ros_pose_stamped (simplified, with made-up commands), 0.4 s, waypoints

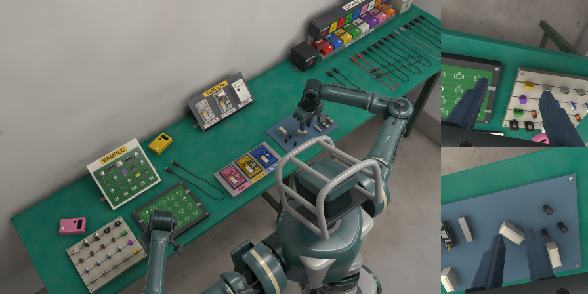R 429 -353 81, 0 1 -100, 0 100 1, 23. L 344 392 133, 22 13 -97, -1 99 14, 60. Base. Camera -282 543 1474, 49 -33 -81, -60 -80 -3
right_pose: {position: {x: 0.4288, y: -0.3531, z: 0.0805}, orientation: {x: -0.002, y: -1.000, z: -0.005, w: 0.001}}
right_gripper: {position: 0.0235}
left_pose: {position: {x: 0.3439, y: 0.3916, z: 0.1326}, orientation: {x: 0.004, y: 0.992, z: 0.068, w: 0.109}}
left_gripper: {position: 0.0604}
base: {forward: 0.0000, left: 0.0000, turn_left: 0.000}

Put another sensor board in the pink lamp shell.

right_pose: {position: {x: 0.4249, y: -0.4464, z: 0.0588}, orientation: {x: 0.002, y: -1.000, z: 0.001, w: 0.003}}
left_pose: {position: {x: 0.3438, y: 0.3918, z: 0.1325}, orientation: {x: 0.004, y: 0.992, z: 0.068, w: 0.109}}
base: {forward: 0.0001, left: -0.0002, turn_left: 0.000}
